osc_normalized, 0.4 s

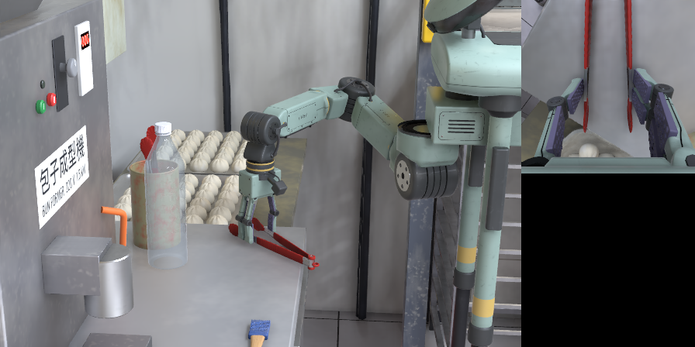R 596 -17 24, 2 -2 -100, 73 68 0, 62. Camera 406 1840 763, 10 -95 -31, -100 -10 0

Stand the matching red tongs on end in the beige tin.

[0.000, 0.000, 0.000, 0.000, 0.000, 0.000, 0.16]
